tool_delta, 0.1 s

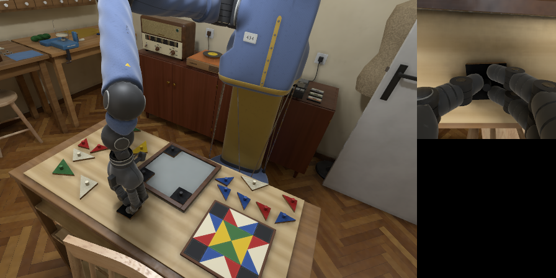R -192 623 459, 0 100 0, 85 0 -52, 4, tips 0 -15 177, 15 10 178, -15 13 179. Base. Camera 663, 6 60 80, 100 -9 0

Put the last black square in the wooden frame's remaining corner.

R500500500500500500496t500504499i500500499m500497499 B500500500
